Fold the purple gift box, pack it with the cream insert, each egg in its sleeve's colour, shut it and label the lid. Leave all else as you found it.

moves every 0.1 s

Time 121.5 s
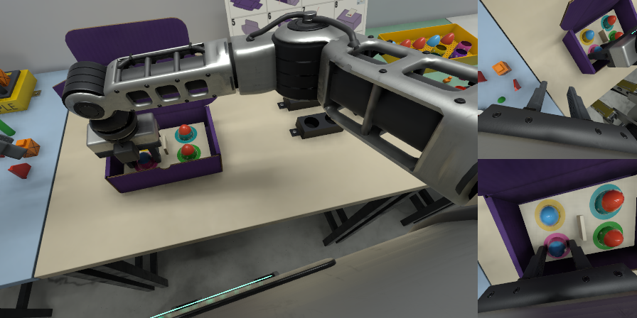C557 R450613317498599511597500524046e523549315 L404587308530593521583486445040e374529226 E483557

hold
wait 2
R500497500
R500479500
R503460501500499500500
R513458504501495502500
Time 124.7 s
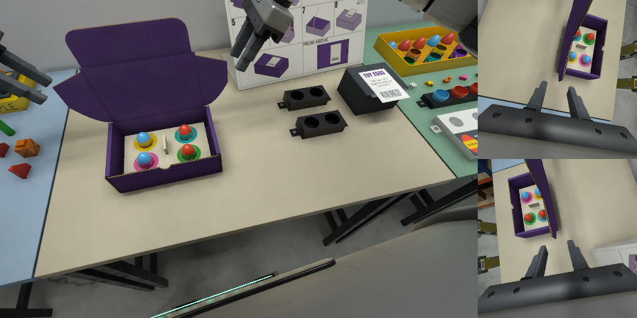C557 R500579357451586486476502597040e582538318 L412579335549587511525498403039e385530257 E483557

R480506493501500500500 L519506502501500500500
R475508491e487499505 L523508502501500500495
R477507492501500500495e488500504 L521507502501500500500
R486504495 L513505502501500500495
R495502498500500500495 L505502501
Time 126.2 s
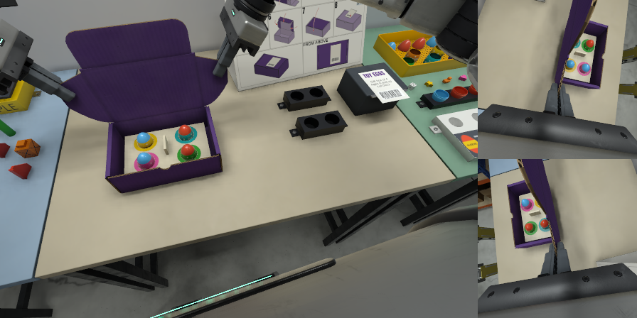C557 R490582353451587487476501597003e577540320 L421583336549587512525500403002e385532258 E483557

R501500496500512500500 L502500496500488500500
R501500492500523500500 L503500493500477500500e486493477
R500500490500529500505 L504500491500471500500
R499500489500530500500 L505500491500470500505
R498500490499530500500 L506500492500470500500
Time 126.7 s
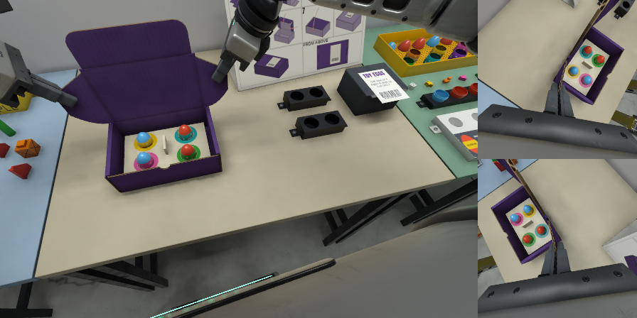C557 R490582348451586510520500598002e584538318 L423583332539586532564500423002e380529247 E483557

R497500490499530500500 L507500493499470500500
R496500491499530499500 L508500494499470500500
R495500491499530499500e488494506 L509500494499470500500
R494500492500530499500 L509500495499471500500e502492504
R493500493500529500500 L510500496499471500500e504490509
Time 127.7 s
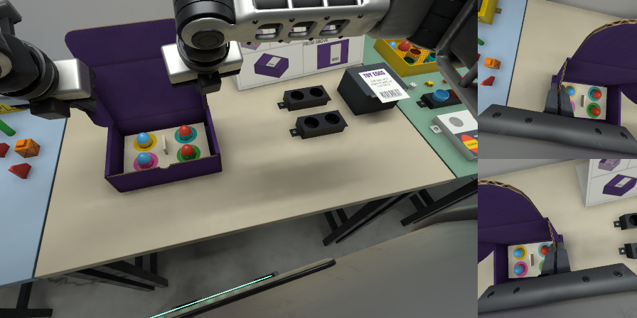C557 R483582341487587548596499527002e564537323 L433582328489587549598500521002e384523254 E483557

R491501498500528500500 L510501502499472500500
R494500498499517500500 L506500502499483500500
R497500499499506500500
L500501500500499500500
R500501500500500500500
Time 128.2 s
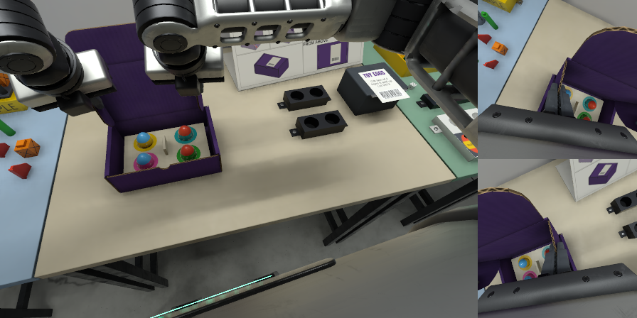C557 R481582341497587550600500506002e554538324 L435582329479587545591500541002e389523262 E483557

hold
R501500500500497500510 L499501500500503500510
R505500501500485500500 L495501499500515500500e490496485
R509500502500473500509 L491500498500527500509
R511500504500467500500e544496495 L489499498500534500500
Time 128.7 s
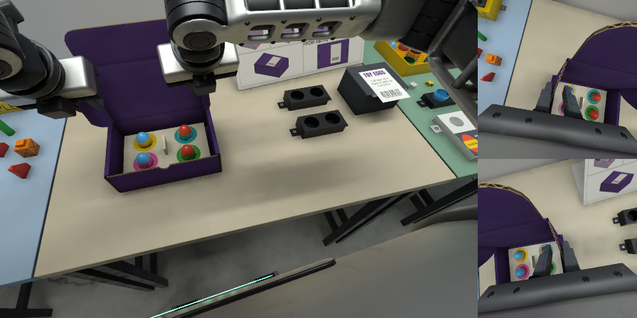C557 R484582341484587547595500533022e562538324 L433582328492587549599500516022e385522256 E483557

R510500505499465500508e544494493 L488499499500535500508
R510500507499465500500e539496491 L487500501500535500500
R512500505500466500504e536498489 L487500499500534500504
R522498496501473501500 L483498487500527500500
R531498487500481501506 L478498474500519500505
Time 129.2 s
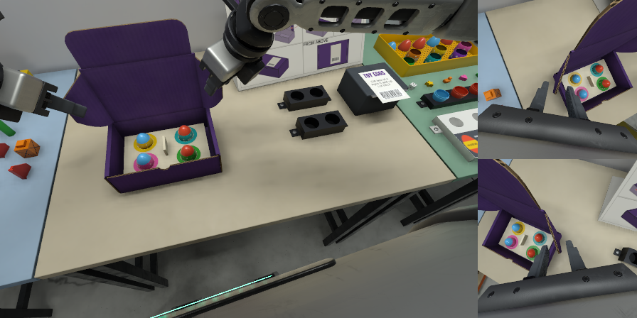C557 R492582341460586531562500578040e584536318 L425582325520587545592499461039e377524240 E483557

R528499491501482504500 L480499478503519497500
R517501502501478508506 L484501494505522493507
R507504514502475511500 L487503510507525491500
R500504521502474513507e510505492 L490504518509526490507e502519509
R498503523503473514500e502515496 L492504521509527489500
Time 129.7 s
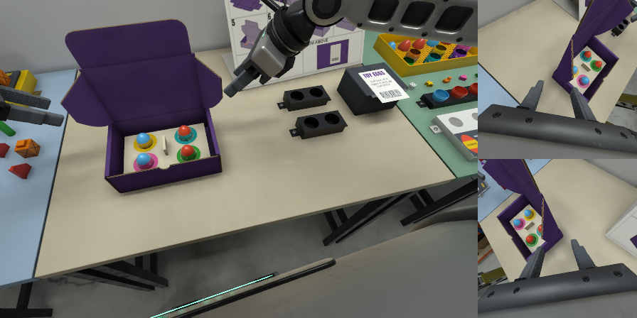C557 R498583346437577512525506597053e598538309 L417583326550577540568495427053e375531232 E483557

R498503523503473515500e494527499 L492504520509528488500
R498504520503474514507e486531503 L493503520510526489507
R498503518503476513500 L492503518509523490500
R499502516503478513500 L492502516508522491500
R500501513502483510500 L494501511506517493500
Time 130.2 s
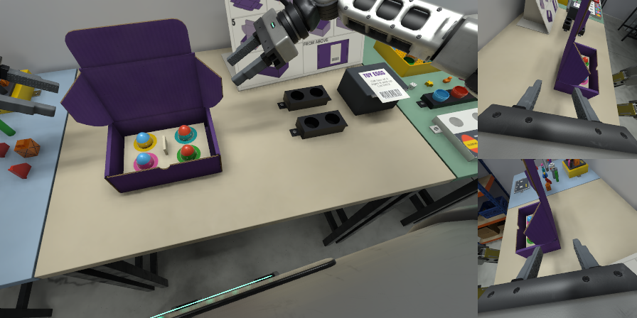C557 R498584356421559483480502598060e591551311 L413584335578559522528498404060e383541251 E483557

L497502505503508496500
R500500501501498501500 L498500501
hold
hold
hold
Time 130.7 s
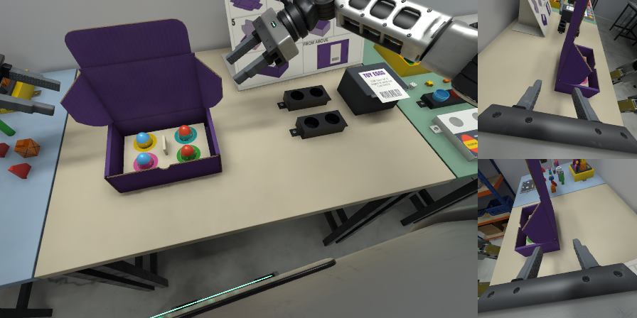C557 R498584357420557480476501597060e588552312 L413584336580557520525499403060e385542256 E483557

hold
hold
hold
hold
hold
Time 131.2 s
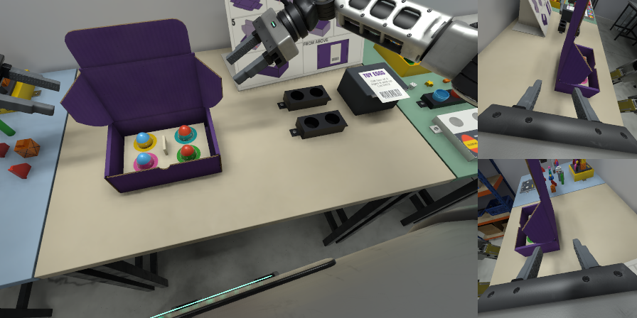C557 R498584357420557480476501597060e588552312 L413584336580557520525499403060e385542256 E483557

hold
hold
hold
hold
hold
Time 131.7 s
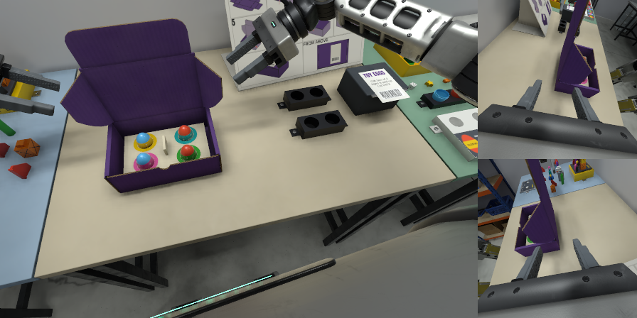C557 R498584357420557480476501597060e588552313 L412584336580557520525499403060e385542255 E483557

hold
hold
R480500494 L519500504
R463500488 L537500508501501500500
R464500485501500500500 L538500505
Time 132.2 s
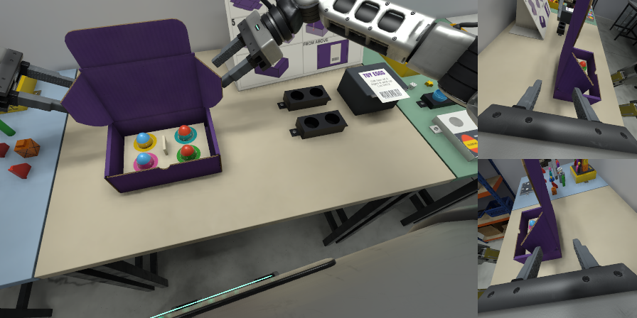C557 R488584354420557480476501597060e584553314 L422584338580557519524500403060e386543256 E483557

R476499485e494499503 L528500498e497498495
R483499483e499498501 L523499492
R485499482500500500495 L521500491500500500495
R486500486 L520501494
R485501491500500501494 L518500500500500500494
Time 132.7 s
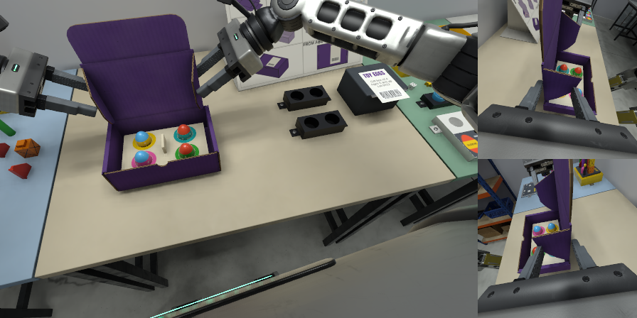C557 R480584346420557481476500597054e582553315 L434585335580557519524500403049e384543253 E483557

R483501497500500500494 L516500505
R483500500 L515500508500500500494
R487499503500500500494 L510500508
R492500504 L506500507500500500494
R494500504500501500494 L504500506
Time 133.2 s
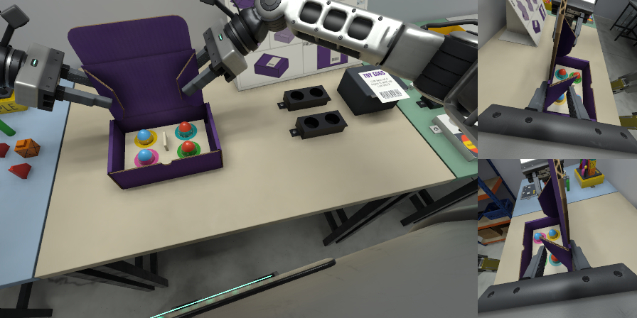C557 R473584347420557480476500597037e577554317 L439584338579558519524500403037e386543256 E483557

R494500504 L504500506500500500494
R496500502500500500494
L501500501500499500494
R500500500500500501494
L500500500500500500494
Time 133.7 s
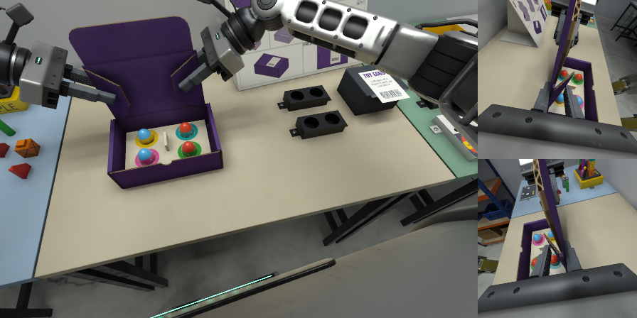C557 R472584347420557480476500597026e575554317 L440584339579558520524500403020e387543258 E483557

R500500500500500500494 L500500500
L500500500500500500494
R500500500500500500494
L500500500500500500495
R500500500500501500495
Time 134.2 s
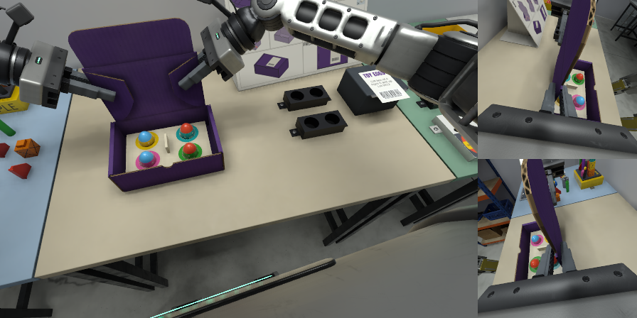C557 R472584347420557480476500597010e575554317 L440584339579558520524500403010e387543258 E483557

L500500500500500500497
R500500500500500500497
hold
hold
hold
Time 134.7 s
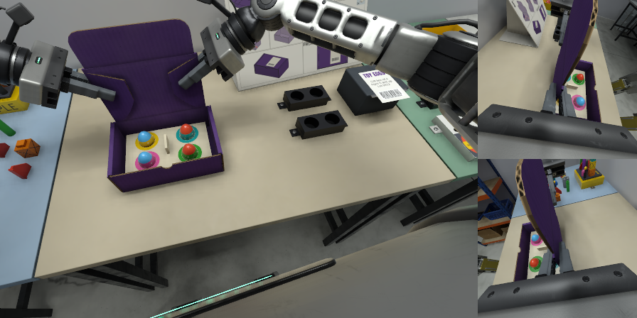C557 R472584347420557480476500597008e575554317 L440584339579558519524500403007e387544258 E483557

hold
R503500498500501500528 L498500496500499499529
R508500497500501500540 L494500492500499499540
R517500498500501500527 L486500490500500500531
R525500501500501500517 L478500490500500500519e493496490
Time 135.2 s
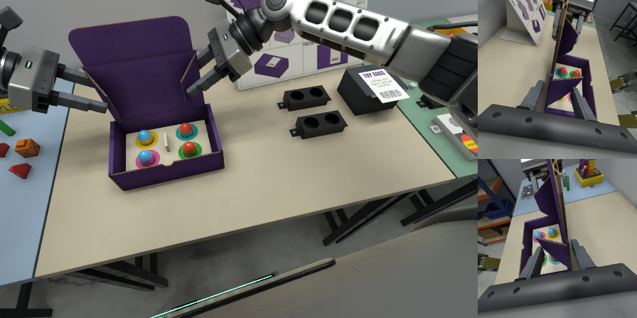C557 R477584347420557481477500597065e579554316 L436584336580557519524500403065e385544255 E483557

R530501503 L472500490e492494487
R531500504 L470500490
R530500505e519494493 L470500491
R528497506 L472499492500500502500
R520479506 L480492496499500508500
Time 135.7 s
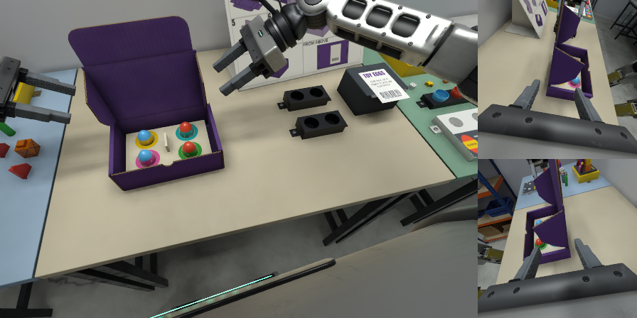C557 R493583349420557481477500597066e589552312 L421584331578559520525500403066e382542249 E483557

R510460505500499499497 L489485499499499515497
R500455504501499496500 L494481501498499518500
R492461502502500493495 L494481500498499519500
R483471499503500488500 L494480501498499519500
R476477497504500485494 L493480501498499518500
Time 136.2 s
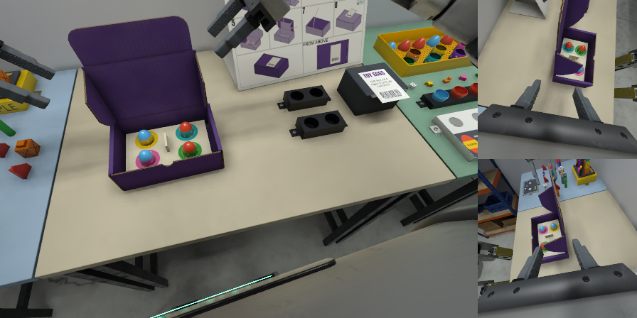C557 R489563350429568483476500597052e586542316 L417574332554582519526505403063e381531249 E483557

R473480497504500483500e465469518 L493480500498499518500e503474504
R472481497504500482494 L493480500498499519500e504476505
R473481497505500482500 L493479500498499519500e506477507
R473481496505500482494 L492479501498498518497
R473481497504500482500 L492479501498498518500
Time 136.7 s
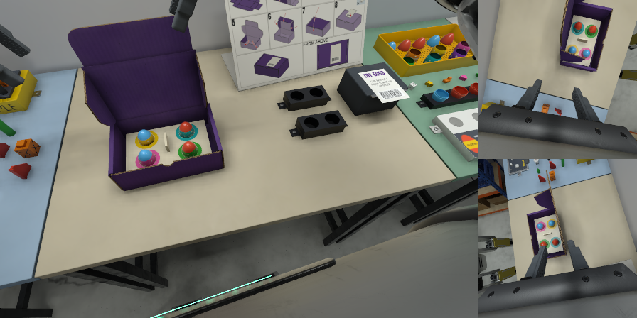C557 R475553348455588489476500597040e565525324 L413563332524596517526511404060e383519252 E483557

R475481497504500483500 L493478500498499519500
R484488497503500489500 L493478500498499519500
L493479500498499517500
L496487500499499511500
hold
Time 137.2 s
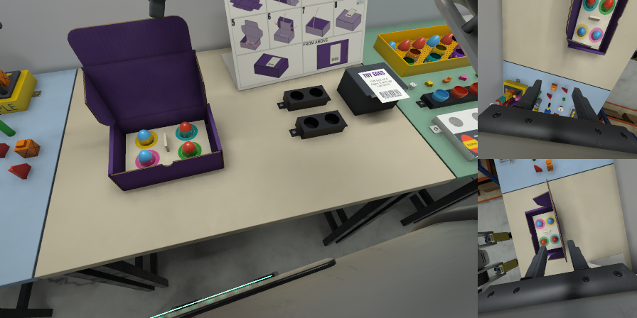C557 R469549348467594492476500597040e550517323 L410554332496599514524515404060e388510256 E483557

R499500500 L499500500
hold
R500502500500500500492
R497510501
R493520503499499500492
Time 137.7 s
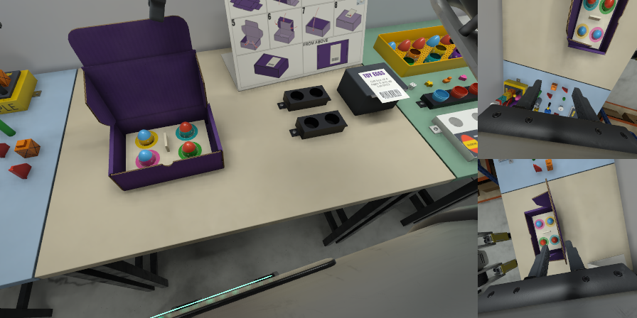C557 R468552348467594492476500597024e550518323 L410553332497599514524515404060e388510257 E483557

R491525503499498500500
R493524503499498500492
R496514502
R498505501500500500493
hold
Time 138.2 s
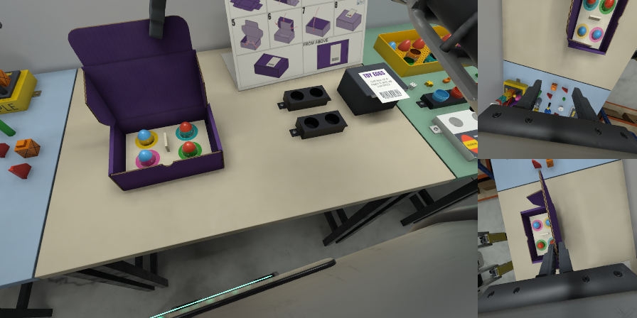C557 R466560349467594490474502597007e547523324 L410554332497599514524515404060e388510257 E483557

R500500500500500500497
hold
R500500500500500500497
hold
R501500499502500500500
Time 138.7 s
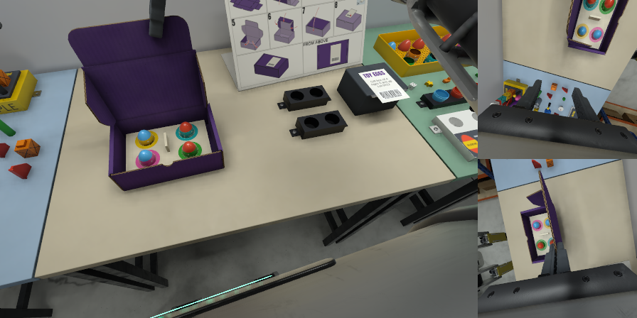C557 R466560349467594490474501597002e547523324 L410554332497599514524515404060e388510257 E483557

R503500492510500503500e520496501
R505501483519500505500
R507503478524500506500
R506505478525500506500
R505506479526499506500
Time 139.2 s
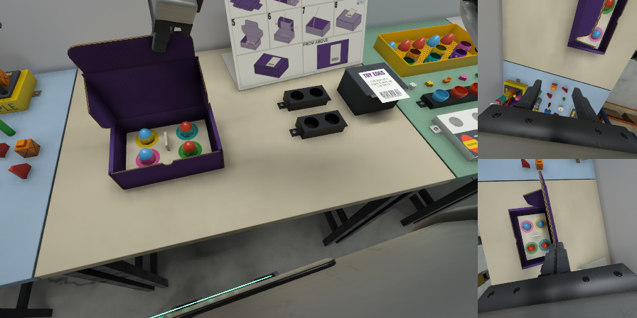C557 R468561340458587524477464590002e562521324 L410553332497599514524515404060e388510257 E483557

R505507481526499506500
R504508485526499506500
R503508488526500506500
R502508491526500507500
R502508493527500507500
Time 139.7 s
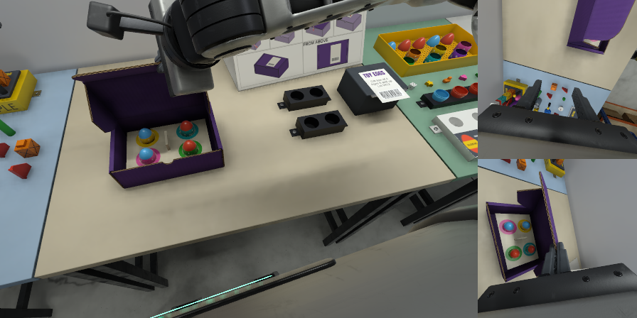C557 R470564333448561560484424563002e567524323 L410553332497599514524515404060e388510257 E483557

R501509493527499507500
R501510494526500506500e488521502 Le500500500
R501510496526500506500e486523501
R500510497526500507500e485525500
R500510498526500507500e484525499
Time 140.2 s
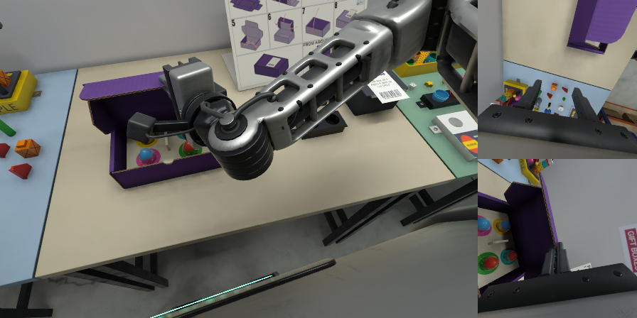C557 R471569329442519579495402520002e561536324 L410554332497599514524515404060e388510257 E483557

R500510499526500507500
R500509500527501507500e489533495
R500510500527501507500e495538492
R500510501526501507500e499539489
R500509501526500507500e500537487
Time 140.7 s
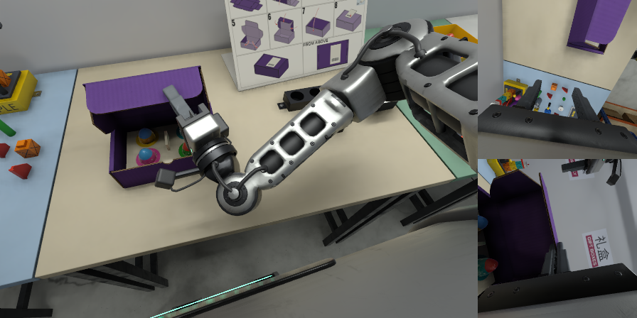C557 R471574329444473578508404473002e557554321 L410554332497599514524515404060e388510257 E483557

R500506501518500505500e501524491
Re501510496
R499496503493500498500
R499491507482500495500
R498489508477500494500
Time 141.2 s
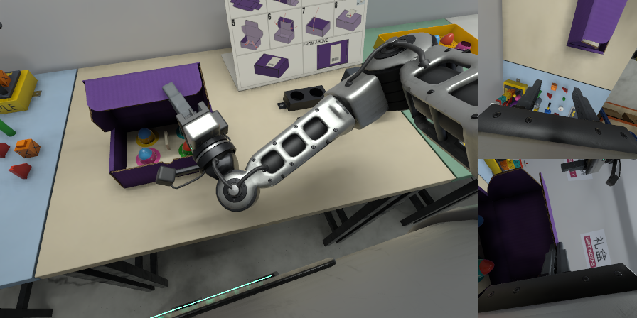C557 R471573331443479579505402478002e559557319 L410554332497599514524515404060e388510257 E483557

R498490508477500494500e511480506
R498490507477500494500e509476507
R498490507476500494500
R498491507476500494500
R498492507476500494500
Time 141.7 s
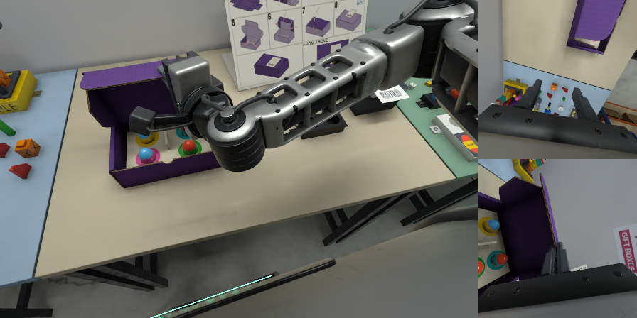C557 R469567335443522579494403522002e565545322 L410554332497599514524515404060e388510257 E483557

R498492508476500494500
R498493508477500494500
R499495505484500496500
hold
hold
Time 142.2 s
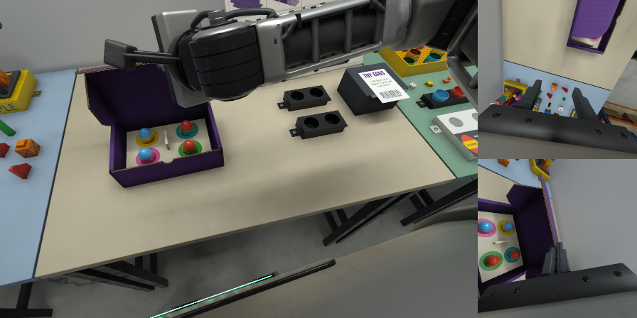C557 R469564338445546570487413548002e567536323 L410554332497599514524515404060e388510257 E483557

hold
hold
R500499501496500498516
R501497502492500497529e503488501
R507496503491500498500
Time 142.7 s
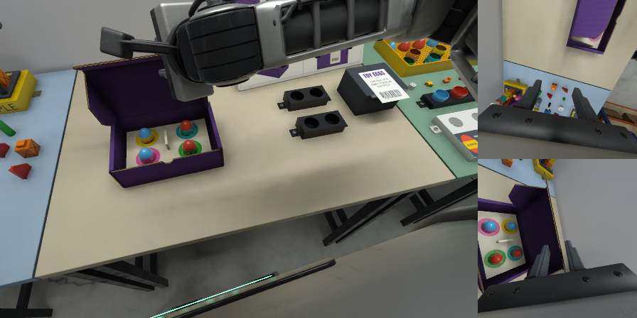C557 R469564338446553566485417554031e567534323 L410554332497599514524515404060e388510257 E483557

R516495505493500498504 L504500501
R531496507495500499500 L522499506499500500500
R543496509497500499505 L542498511e518494521
R548498510497500500500 L552498513499500500500e524491526
R543503511495499501493 L553498513499499500500e528492527
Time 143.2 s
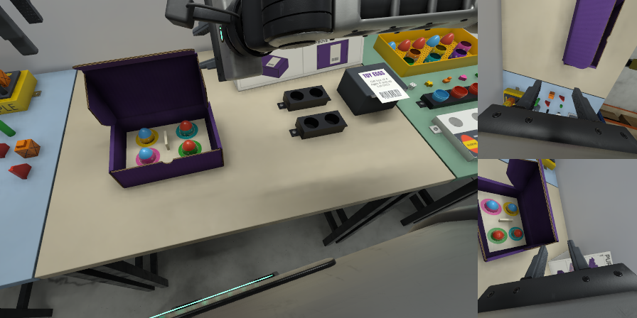C557 R488562342447559561484422561039e586531317 L427553336497599513524513404060e394508264 E483557

R528517514488497503500 L552498513e530494527
R513531517481494506492 L552498514499500499500e533494526
R503540519476493508500 L552498514499500499500
R499543519474493509491 L552498514499499499500
R497543521473493510500e493520503 L552498513499499500500
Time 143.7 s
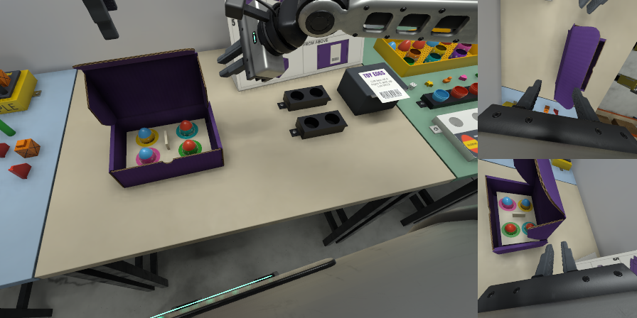C557 R493580352434569530484449584016e597535310 L455552344497599511526511404060e413505278 E483557

R497543521473492510493e485534505 L552498513499500500500
R497542519473492510500e477541506 L551498514499500499500
R497539518474492510492 L548498513
R497533516478493509500 L531499508
R497528514481495508500 L511500502500500500500
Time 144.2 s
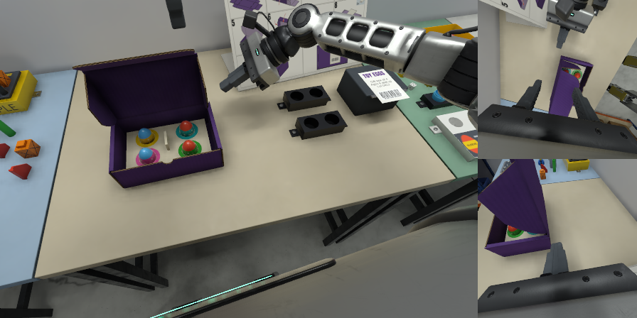C557 R491601361421561489477488597000e584553314 L477551349498600509526509404060e435506286 E483557

R498525513483496506500
R499518509489497504500 L499500500
R500508505496499502500
hold
hold
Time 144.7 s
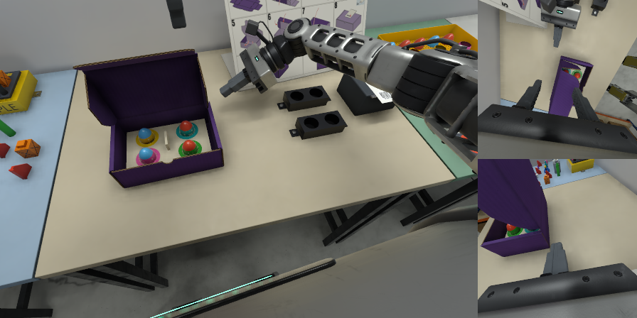C557 R491606364419554478474500597000e571559316 L477551349498600509526509404060e435506287 E483557

R501500501500500499500
hold
hold
hold
hold
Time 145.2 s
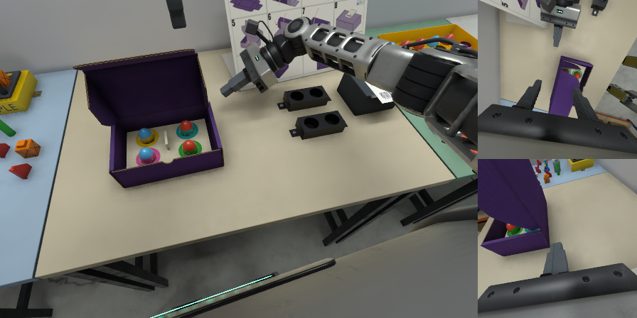C557 R491606364419554478474500597000e571559316 L477551349498600509526509404060e435506287 E483557

hold
hold
hold
hold
hold
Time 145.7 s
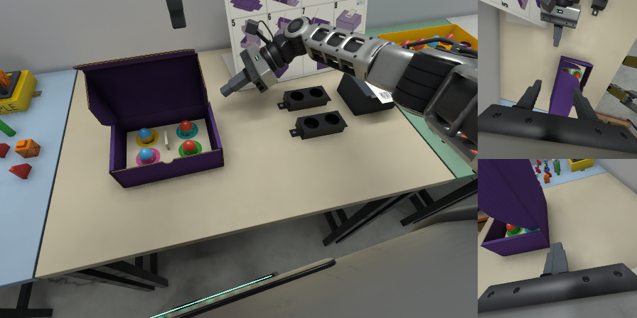C557 R491606365419554478474500597000e571559316 L476551349498600509526509404060e435506287 E483557

hold
hold
hold
R481505493 L501513503497500500500
R462509487500501500500 L501525505495501499500
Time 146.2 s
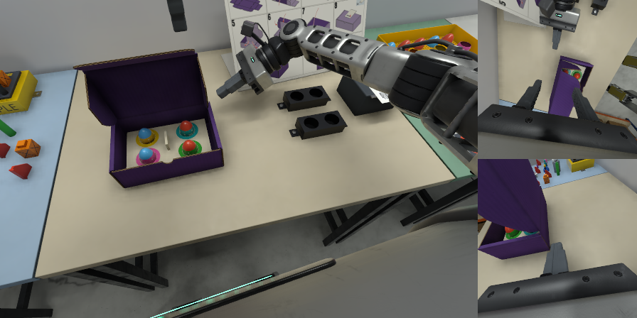C557 R486608363419554478474500597000e570560316 L477555350498600506526507404060e436507287 E483557

R456511484e482506501 L501527504494501498500
R464509487e483503502 L500520501495500498500
R475506489 L503516492
R484504491 L504515484e485501499
R492502493 L505516480e481500497
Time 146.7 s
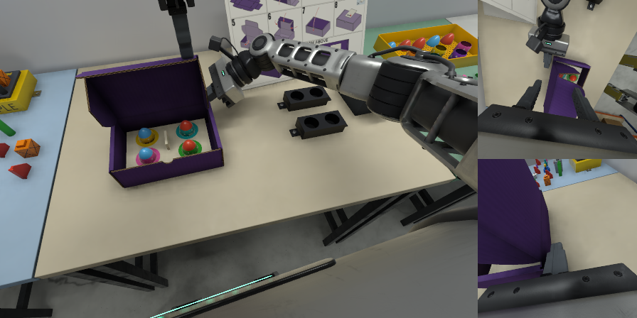C557 R471611357419554479475500597000e563562317 L478564346500600501525501403060e435513289 E483557

R498501494 L505519479e482502497
L505522480
R501500499 L505523481
L505524482
L504525483500500500493
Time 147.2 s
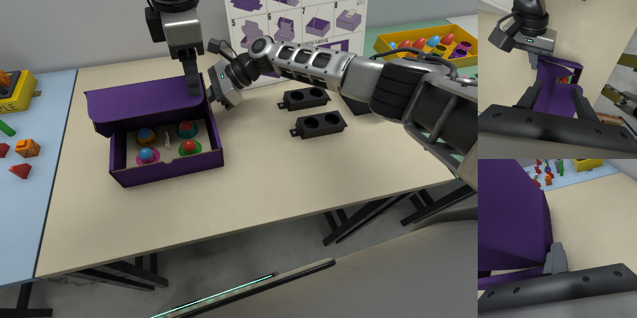C557 R471611355419554479475500597000e564562316 L481576336500600501525501403060e428516287 E483557

L504524486503500501500
L503523488507500502494
L502521491508500502500e494500498
L501520494508500502500
L500519497509500503500
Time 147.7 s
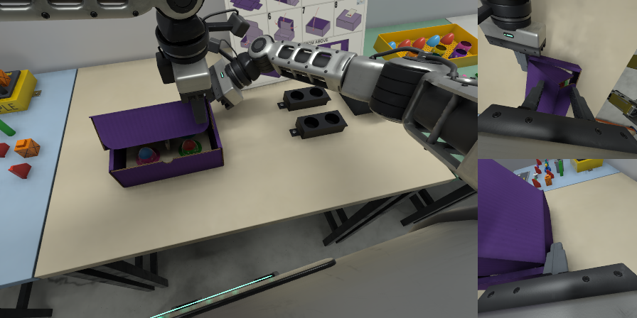C557 R471611356419554479475500597000e564562316 L482587330498599512525512404050e424517286 E483557

L500518499509500503500
L500516501507500502500
L499514502506500502503
L499513502505500502500
L500513501504500501503
